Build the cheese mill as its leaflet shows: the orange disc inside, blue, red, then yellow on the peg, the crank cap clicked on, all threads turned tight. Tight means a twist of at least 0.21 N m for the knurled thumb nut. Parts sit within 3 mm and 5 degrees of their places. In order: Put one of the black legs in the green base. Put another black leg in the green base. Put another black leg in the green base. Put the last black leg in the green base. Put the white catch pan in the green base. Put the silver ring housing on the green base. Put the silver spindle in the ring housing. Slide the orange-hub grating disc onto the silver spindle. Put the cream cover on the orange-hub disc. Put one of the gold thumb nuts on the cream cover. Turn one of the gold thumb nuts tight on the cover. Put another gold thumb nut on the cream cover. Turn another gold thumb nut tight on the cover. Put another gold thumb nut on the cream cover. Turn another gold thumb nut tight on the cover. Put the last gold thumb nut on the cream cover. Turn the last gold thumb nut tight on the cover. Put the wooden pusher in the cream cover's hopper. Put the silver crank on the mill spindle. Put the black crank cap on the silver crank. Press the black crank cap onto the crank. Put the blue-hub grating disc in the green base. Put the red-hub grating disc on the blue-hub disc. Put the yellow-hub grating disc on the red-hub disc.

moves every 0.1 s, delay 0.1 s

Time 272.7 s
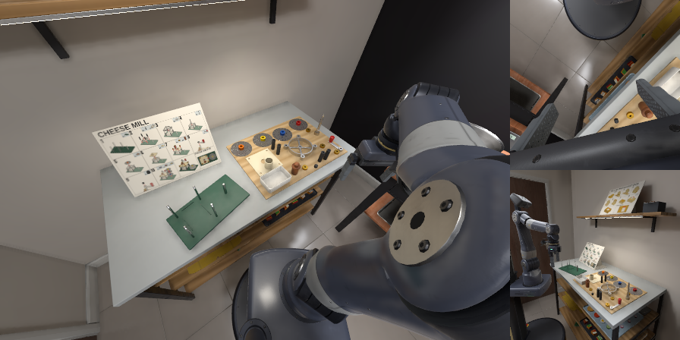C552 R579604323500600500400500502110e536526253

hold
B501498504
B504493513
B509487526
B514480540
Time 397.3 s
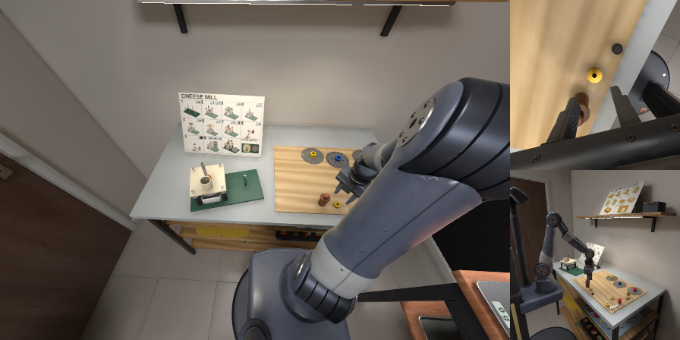C552 R586651332499600500556501417044e554530282

R503521501500500499500
R500511500
R500503500
R500500500
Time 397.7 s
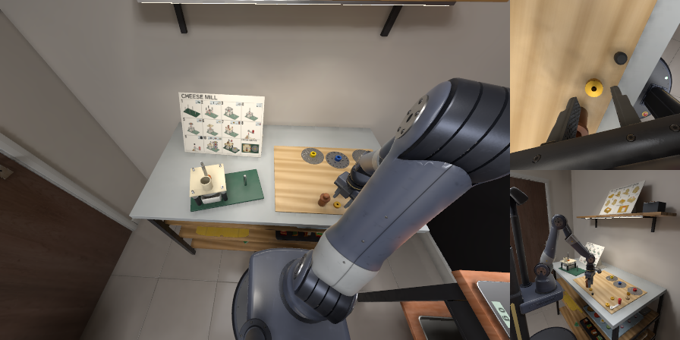C552 R587659333500600500556500417044e559533289

hold
R500501500
R500507501
R500513501499500500500
R500517501
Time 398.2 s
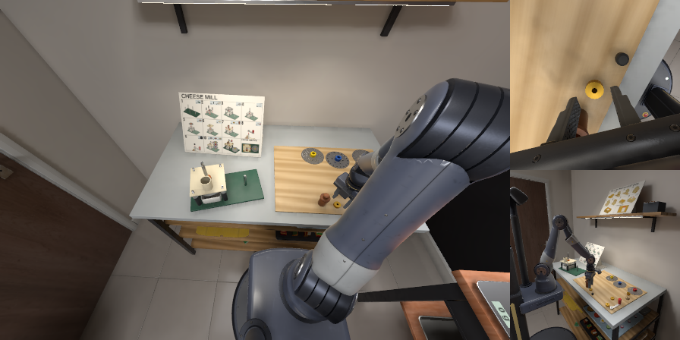C552 R587662333500600500556500417044e561535292

R500518500
R501515500
R501510500
R500504499
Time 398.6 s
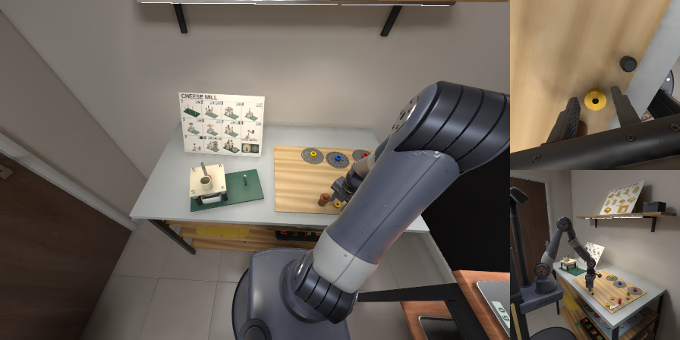C552 R587668334500600499556500417044e563537296

R499501499
hold
hold
R500500500500500500460
R500500499500500500460
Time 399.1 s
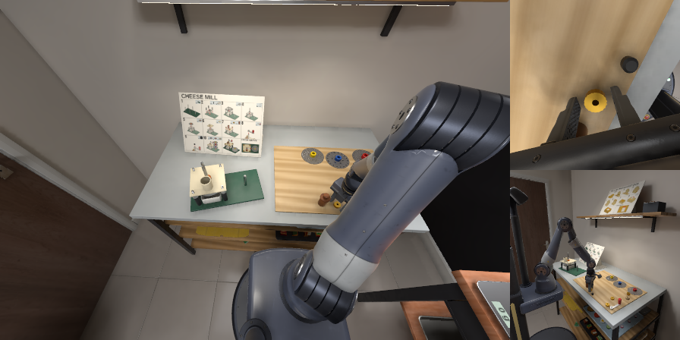C552 R587669334500600500556500417044e564538297

R500499499500500500460
hold
hold
R500500500
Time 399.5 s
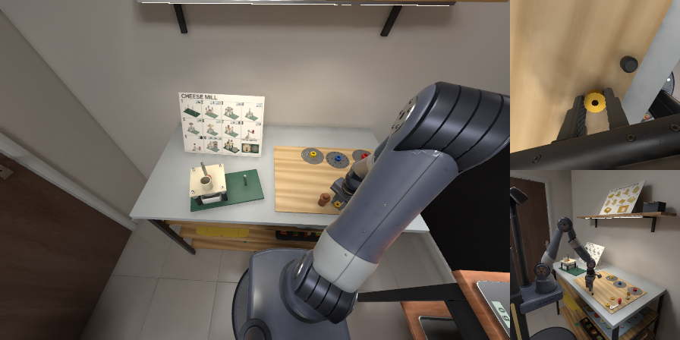C552 R587669333500600499556500417027e564538297

R500499500
R500495500501501500500
R500490499
R500485499
R500482499
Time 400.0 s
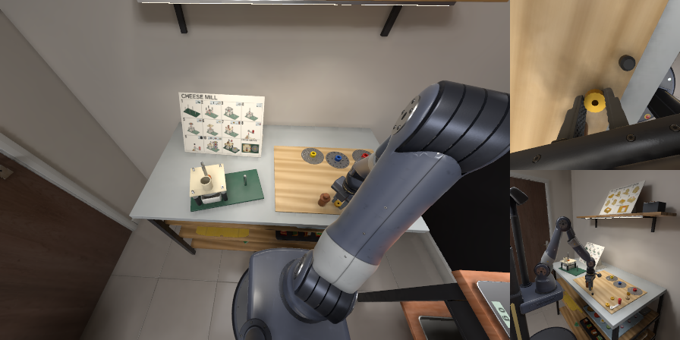C552 R587666333500600500555500416027e563537295

R500485500
R500489500
R500494500
hold
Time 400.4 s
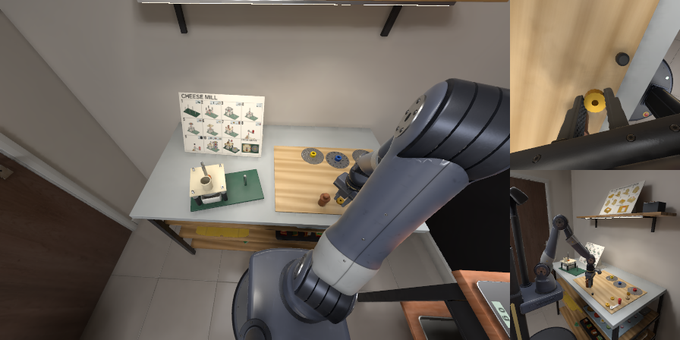C552 R587660333500600500555500416027e560534291

hold
hold
R500490499
R499479499
R493471501500499499500
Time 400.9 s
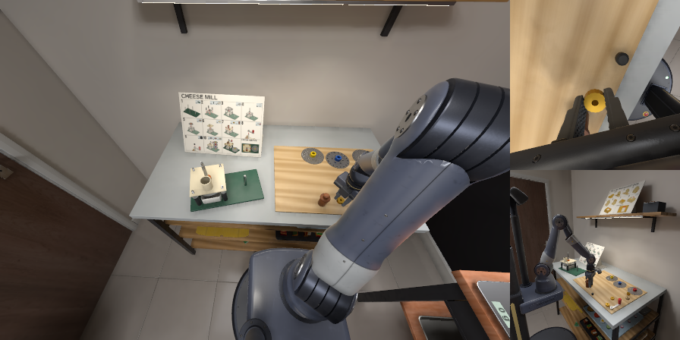C552 R587657333500600500555500416027e558532287

R484468503500498500500
R468470506500495500500
R453476509500492500500
R445482510500491500500
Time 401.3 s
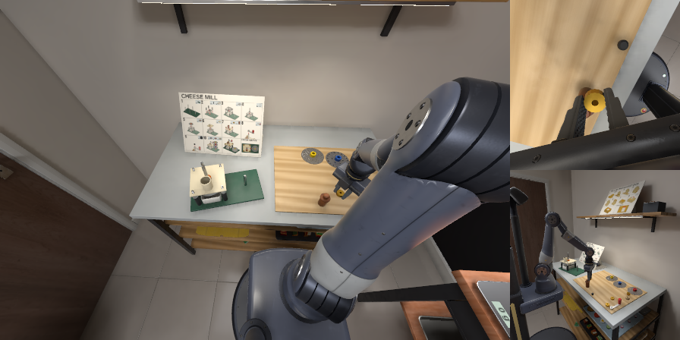C552 R580645335501600501558500419027e551529280

R444485510500490501500
R444486511500488501500
R443486511500488501500
R443486511500488501500
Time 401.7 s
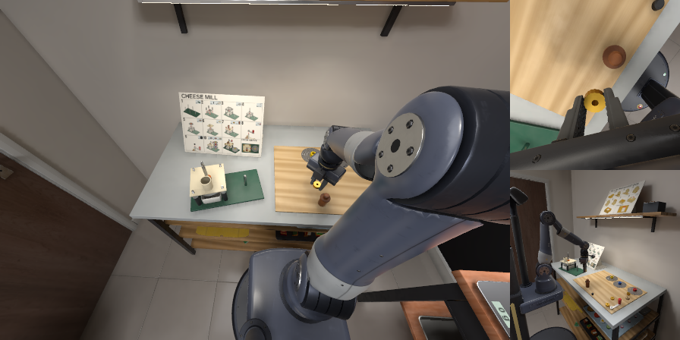C552 R555638339501600500570499429027e543527274

R443486511499487501500
R443486511499486501500
R444486511500486501500
R443486511500486501500
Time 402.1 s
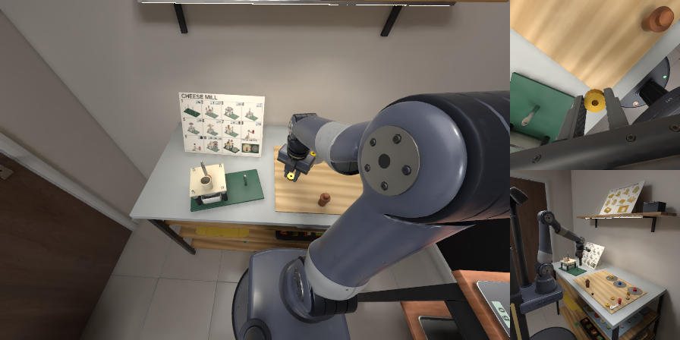C552 R527631344501600500584499446027e537527274

R443486512500486501500
R443486512500485501500
R442486511500485501500
R444486511500486501500
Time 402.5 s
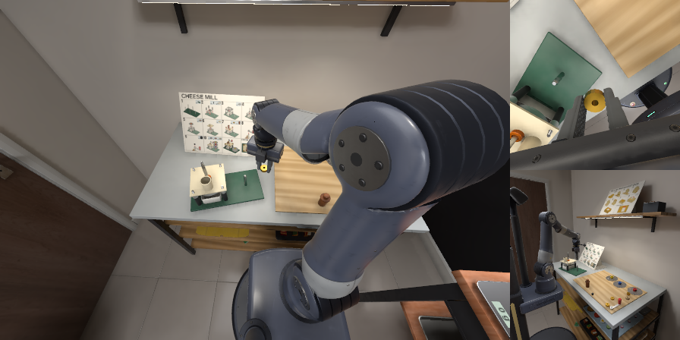C552 R505625348501600500593499463027e533528278

R444486511500487500500
R444487511500487500500
R444486511500487501500
R444486511500488501500
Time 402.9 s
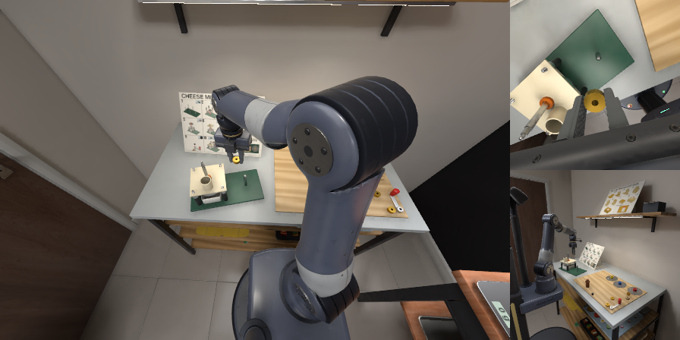C552 R480619353501600500599499484027e523532286

R445486511500489501500
R445488511500489501500
R445491511500490501500
R451500509500492500500
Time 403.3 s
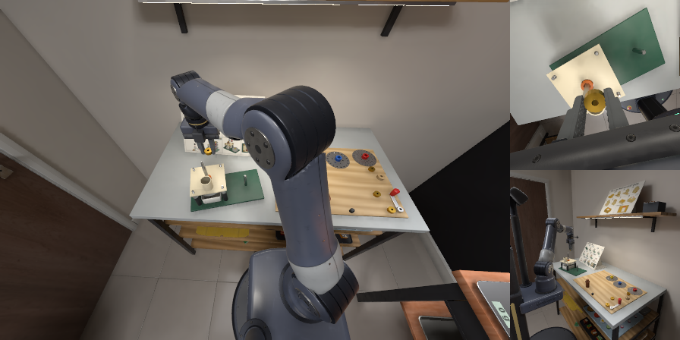C552 R451613358501600500600499503027e505542298

R458509508500494500500
R473522505
R486535503
R495542501
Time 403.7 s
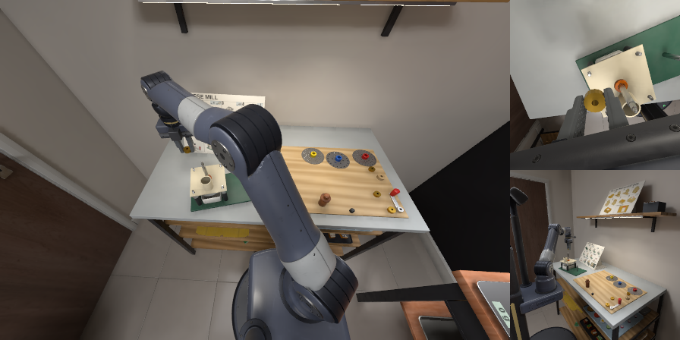C552 R436618361501600500599499510027e496550303

R499542500
R501533499
R502522499
R502509499
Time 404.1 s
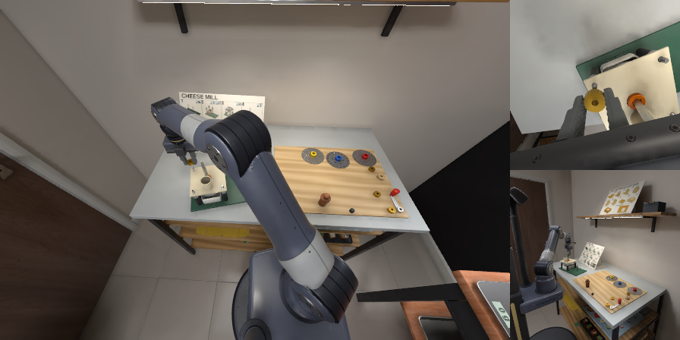C552 R434635361501600500599499510027e493554305

hold
R501499499
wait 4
R502498499
hold
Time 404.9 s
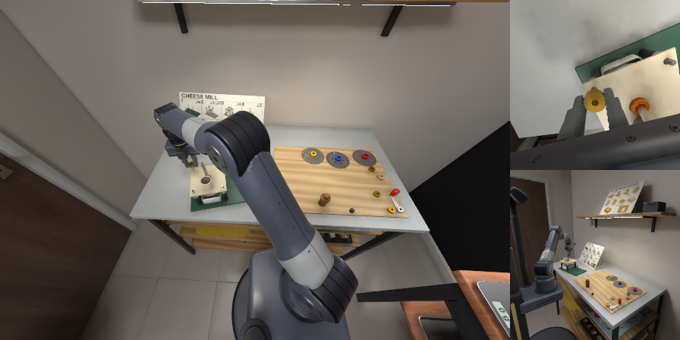C552 R435638361501600500599499510027e493554306

hold
hold
R500504499500500501500
R500508499
R501509499
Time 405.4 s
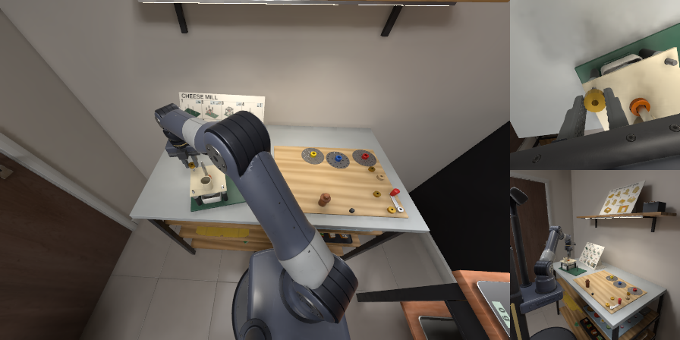C552 R435639361500600500599500510027e493554306

R501507499
R501507500
R501507499
R501504499
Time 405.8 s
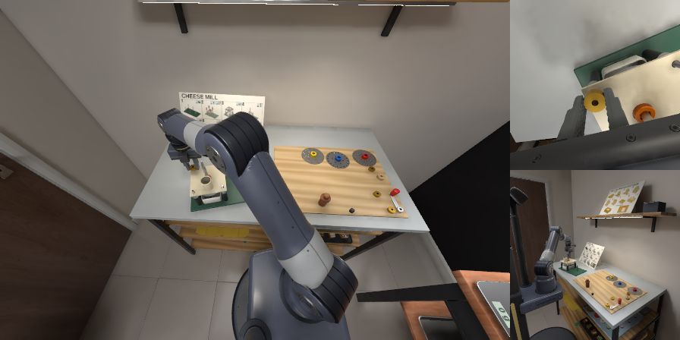C552 R434644361500600500599500510027e492556306

hold
hold
R501499499
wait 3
R501500499500523500500
R501500499500546501500
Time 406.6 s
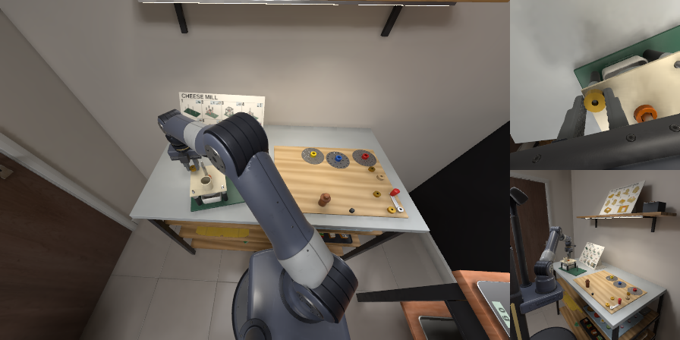C552 R434644361500600500599500510027e492556306

R501500499500554501500
R501500499500553500500
R501500499500553500500
R501500499500554500500
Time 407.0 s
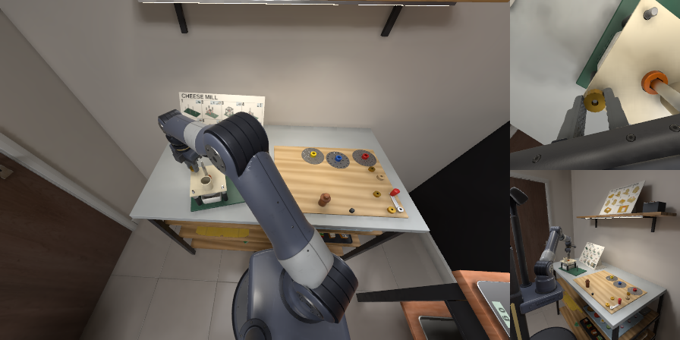C552 R434644361500600500573500431027e492555306

R501500499500553500500
R501500499500554501500
R501500499500555501500
R501500499500554500500
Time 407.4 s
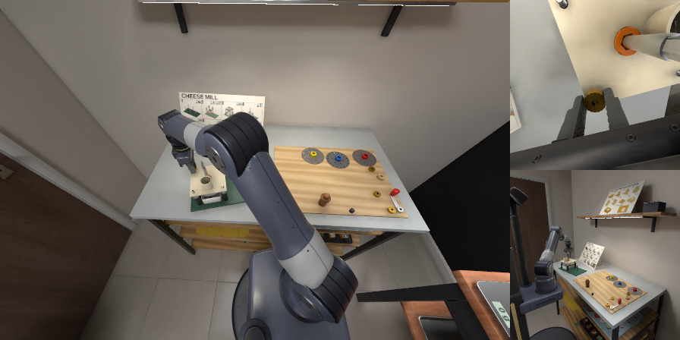C552 R434644361500600500510500400027e492555306

R501500499500553500500
R501500499500554501500
R501500499500554501500
R501500499500553500500
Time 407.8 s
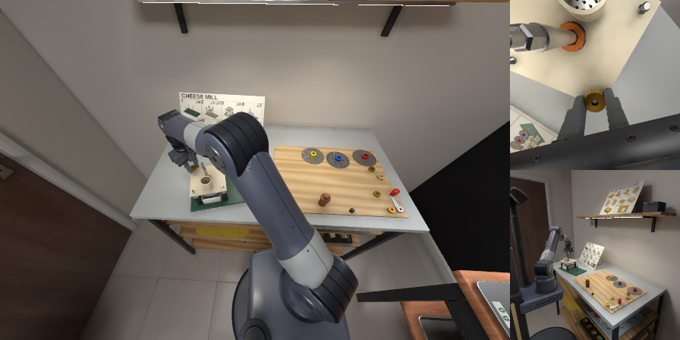C552 R434644361500600501433500426027e492555306

R501500499499554500500
R501500499500554501500
R501499499500553501500
R501499499500554501500
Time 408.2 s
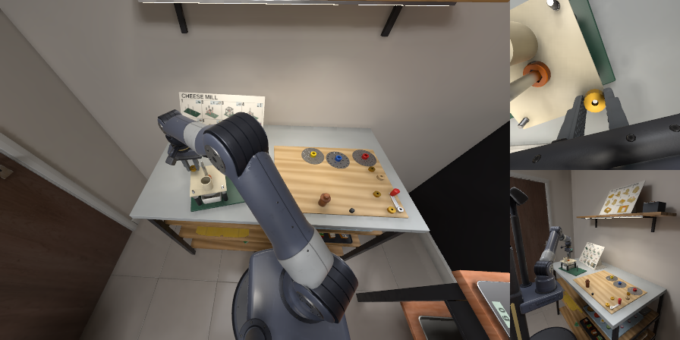C552 R434644361500600501400500498027e492555306

R501499499500555501500
R501499499500553501500
R501499499500554501500
R501499499500554501500
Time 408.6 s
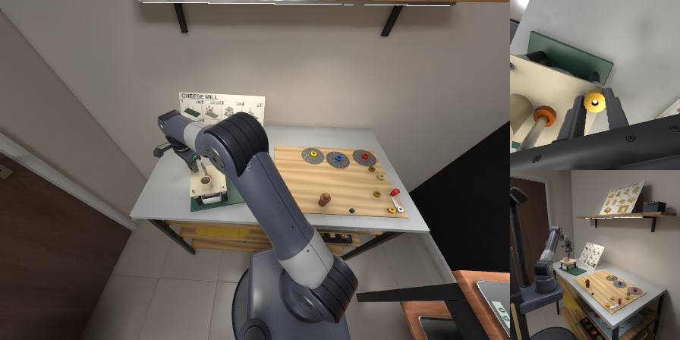C552 R434644361500600500438500578027e492555306

R501499499500554501500
R501499499500554501500
R501499499500554500500
R501499499500550500500
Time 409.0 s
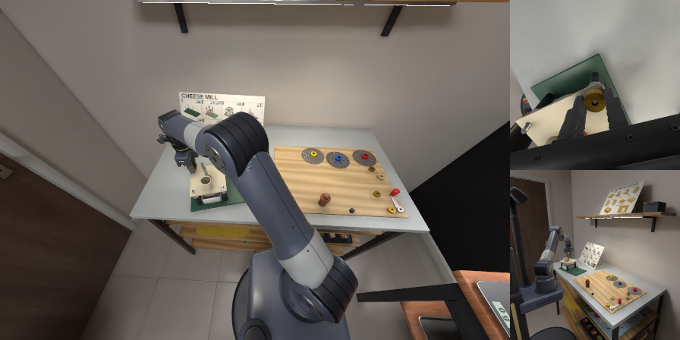C552 R434644361500600500516500599027e492555306

R501499499500531500500
R501499499500510500500
hold
hold
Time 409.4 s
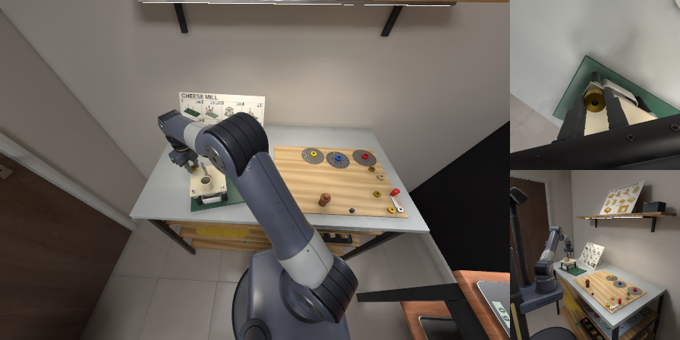C552 R434644361500600500551500586027e492556306

R501499499500477500510
R501499499500454500507
R501499499500446500500
R501499499500445500500
